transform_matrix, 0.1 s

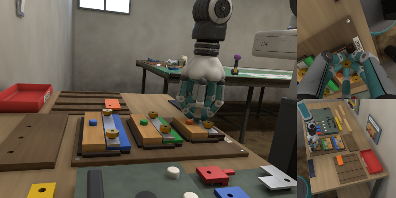R 411 48 38, 0 0 -100, -18 98 0, 18, tips 0 -17 146, 17 -5 146, 10 13 146, -11 13 146, -17 -5 146. Base. Camera 672 543 195, -24 -94 -23, -97 23 8
matrix: -0.983 -0.181 0.000 0.411 -0.181 0.983 0.000 0.048 0.000 0.000 -1.000 0.038; gripper: 0.018; thumb: 0.000 -0.017 0.146; index: 0.017 -0.005 0.146; middle: 0.010 0.013 0.146; ring: -0.011 0.013 0.146; little: -0.017 -0.005 0.146
base: 0.000 0.000 0.000

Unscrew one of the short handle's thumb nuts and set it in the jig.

matrix: -0.796 -0.605 -0.002 0.411 -0.605 0.796 -0.002 0.048 0.002 -0.001 -1.000 0.039; gripper: 0.003; thumb: 0.000 -0.006 0.140; index: 0.002 -0.001 0.137; middle: 0.000 0.000 0.136; ring: 0.000 0.000 0.137; little: 0.000 -0.001 0.136
